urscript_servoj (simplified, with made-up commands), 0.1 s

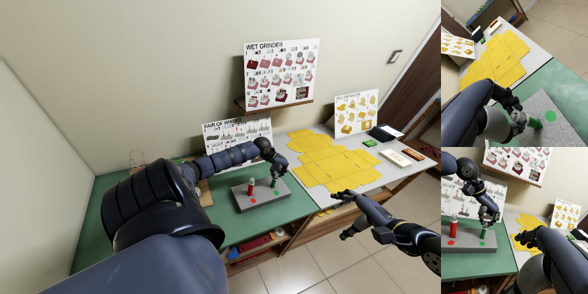R joints 61 21 -74 94 -117 44 -158, 522 111 279, -8 35 -93, 62 75 23, 96, tips 15 -12 123, 21 106 124, 4 106 125, -13 107 122, -28 104 102. L joints 17 43 -12 86 49 -58 -8, 568 390 142, 0 0 -100, -98 22 0, 14, tips 16 -33 125, 24 -62 125, 6 -62 125, -11 -43 56, -22 -41 51. Torso joints 832. Base. Head 61 42. Camera 91 74 770, 36 65 -67, 88 -48 0
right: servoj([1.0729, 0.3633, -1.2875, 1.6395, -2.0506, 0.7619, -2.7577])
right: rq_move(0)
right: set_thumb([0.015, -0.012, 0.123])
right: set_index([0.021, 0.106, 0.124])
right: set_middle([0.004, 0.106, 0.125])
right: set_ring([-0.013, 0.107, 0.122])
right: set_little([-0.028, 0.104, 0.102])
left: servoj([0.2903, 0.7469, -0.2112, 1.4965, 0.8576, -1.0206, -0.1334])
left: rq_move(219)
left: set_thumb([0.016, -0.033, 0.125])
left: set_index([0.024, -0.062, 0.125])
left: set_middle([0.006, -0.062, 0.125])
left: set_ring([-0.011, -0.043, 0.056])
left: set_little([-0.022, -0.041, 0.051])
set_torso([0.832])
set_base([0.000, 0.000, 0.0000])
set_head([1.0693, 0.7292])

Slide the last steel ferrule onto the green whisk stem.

left: servoj([0.2864, 0.7391, -0.2148, 1.4817, 0.8548, -1.0049, -0.1416])
left: rq_move(255)
left: set_thumb([0.016, -0.041, 0.122])
left: set_index([0.023, -0.058, 0.124])
left: set_middle([0.006, -0.057, 0.124])
left: set_ring([-0.010, -0.042, 0.056])
set_base([0.000, 0.000, 0.0001])
